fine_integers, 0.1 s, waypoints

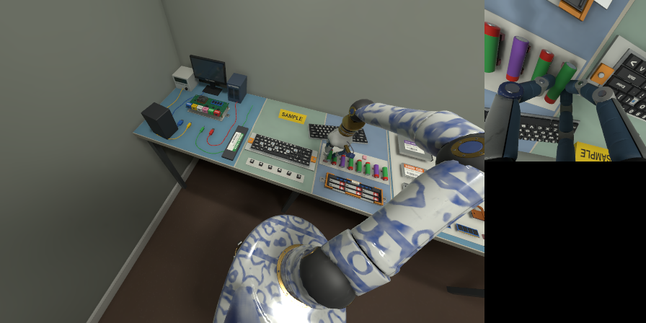R 565 -31 45, 1 2 -100, 7 100 2, 10, tips 0 -24 147, 6 5 146, -6 5 147. Camera 5 176 691, 49 19 -85, 36 -93 0
56512,-3094,4483,1026,31305,241,1026,0,-2369,14736,645,503,14635,-550,511,14665

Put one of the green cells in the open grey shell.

55893,-3505,5282,2472,31025,545,53,0,-1329,14325,-425,-259,13958,542,-355,13988
